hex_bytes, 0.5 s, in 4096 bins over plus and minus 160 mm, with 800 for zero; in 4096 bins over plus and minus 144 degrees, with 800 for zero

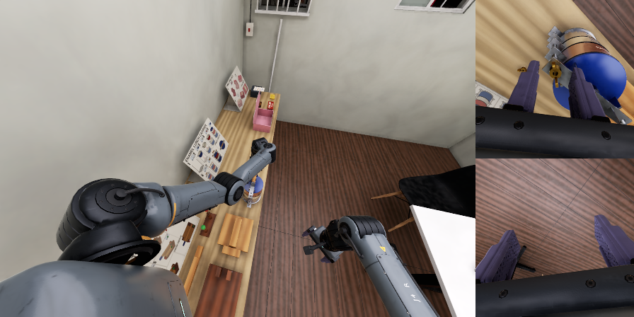R 315 734 91, 0 100 0, -50 0 87, 94. L 114 816 522, 0 100 0, 29 0 -96, 39. Base. Head 60 54. Camera 1048, 0 81 59, 100 0 0

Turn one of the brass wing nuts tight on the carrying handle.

8008008008008008000007FB7FD8028017FE94BFFF800800800800800
